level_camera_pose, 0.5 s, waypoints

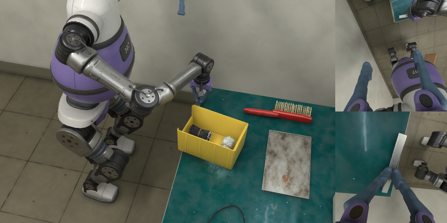R 123 1401 1375, -2 100 1, -94 -2 34, 0. L 55 1041 1563, 0 100 0, -24 0 -97, 100. Camera 1423, -1 73 68, 100 1 0
R531850594498600501406498534000 L514760641500600500476500403100

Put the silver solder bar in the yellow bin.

R531848593498600501406498535040 L514760640500600500476500403100
